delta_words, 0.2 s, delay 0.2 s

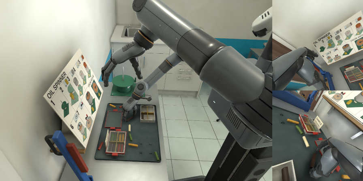R -21 830 835, -2 100 -2, -80 -3 -60, 40, tips 17 7 124, 27 85 125, 6 44 75, -13 40 66. L -35 322 516, 0 100 0, 98 0 18, 96, tips 17 13 122, 29 -106 123, 6 -107 125, -18 -107 121. Camera 859, 2 59 81, 100 -3 0

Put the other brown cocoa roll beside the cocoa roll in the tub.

R down 2 close 5t500504500i499496500m500500500r500500500 L right 0
